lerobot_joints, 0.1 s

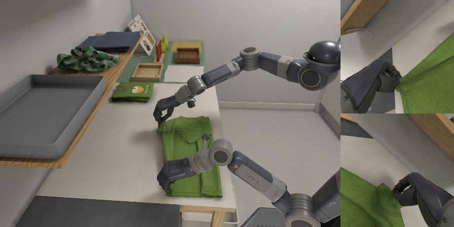R joints 47 83 -100 75 55 -33 40, 675 -243 872, 24 4 -97, 96 14 24, 0, tips 15 50 120, 23 55 126, 5 56 126, -12 48 121, -27 50 109. L joints -15 28 -5 89 -18 -67 23, 611 81 848, 27 2 -96, -96 -5 -27, 0, tips 11 -49 121, 22 -55 125, 5 -60 126, -12 -51 122, -27 -54 109. Torso joints 521. Base. Camera 545 588 1505, 9 -81 -57, -100 -9 -2
{"right_j1.pos": 47.0, "right_j2.pos": 82.8, "right_j3.pos": -100.5, "right_j4.pos": 75.1, "right_j5.pos": 54.8, "right_j6.pos": -32.6, "right_j7.pos": 40.2, "right_grip.pos": 0, "right_thumb_x.pos": 14.8, "right_thumb_y.pos": 49.7, "right_thumb_z.pos": 120.4, "right_index_x.pos": 22.9, "right_index_y.pos": 54.5, "right_index_z.pos": 125.6, "right_middle_x.pos": 5.3, "right_middle_y.pos": 55.7, "right_middle_z.pos": 125.9, "right_ring_x.pos": -12.0, "right_ring_y.pos": 47.9, "right_ring_z.pos": 121.5, "right_little_x.pos": -27.2, "right_little_y.pos": 50.1, "right_little_z.pos": 109.3, "left_j1.pos": -14.7, "left_j2.pos": 27.6, "left_j3.pos": -5.3, "left_j4.pos": 88.8, "left_j5.pos": -17.7, "left_j6.pos": -66.9, "left_j7.pos": 23.0, "left_grip.pos": 0, "left_thumb_x.pos": 11.1, "left_thumb_y.pos": -48.8, "left_thumb_z.pos": 120.6, "left_index_x.pos": 22.2, "left_index_y.pos": -54.6, "left_index_z.pos": 124.6, "left_middle_x.pos": 4.5, "left_middle_y.pos": -59.7, "left_middle_z.pos": 126.4, "left_ring_x.pos": -12.4, "left_ring_y.pos": -51.3, "left_ring_z.pos": 121.7, "left_little_x.pos": -27.5, "left_little_y.pos": -53.6, "left_little_z.pos": 109.0, "t1.pos": 521.3, "forward.pos": 0.0, "left.pos": 0.0, "turn_left.pos": 0.0}

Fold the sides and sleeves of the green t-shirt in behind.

{"right_j1.pos": 49.6, "right_j2.pos": 79.3, "right_j3.pos": -100.5, "right_j4.pos": 79.5, "right_j5.pos": 41.7, "right_j6.pos": -33.6, "right_j7.pos": 50.6, "right_grip.pos": 0, "right_thumb_x.pos": 20.1, "right_thumb_y.pos": 76.0, "right_thumb_z.pos": 104.2, "right_index_x.pos": 19.0, "right_index_y.pos": 33.0, "right_index_z.pos": 115.0, "right_middle_x.pos": 5.2, "right_middle_y.pos": 43.2, "right_middle_z.pos": 119.3, "right_ring_x.pos": -12.0, "right_ring_y.pos": 47.9, "right_ring_z.pos": 121.5, "right_little_x.pos": -27.0, "right_little_y.pos": 50.1, "right_little_z.pos": 109.3, "left_j1.pos": -14.9, "left_j2.pos": 25.9, "left_j3.pos": -5.6, "left_j4.pos": 89.7, "left_j5.pos": -18.9, "left_j6.pos": -65.1, "left_j7.pos": 23.8, "left_grip.pos": 0, "left_thumb_x.pos": 19.6, "left_thumb_y.pos": -76.3, "left_thumb_z.pos": 104.0, "left_index_x.pos": 19.8, "left_index_y.pos": -37.5, "left_index_z.pos": 116.4, "left_middle_x.pos": 4.8, "left_middle_y.pos": -45.5, "left_middle_z.pos": 120.2, "left_ring_x.pos": -12.4, "left_ring_y.pos": -52.1, "left_ring_z.pos": 121.6, "left_little_x.pos": -27.0, "left_little_y.pos": -54.3, "left_little_z.pos": 109.0, "t1.pos": 522.3, "forward.pos": -0.1, "left.pos": 0.0, "turn_left.pos": 0.0}
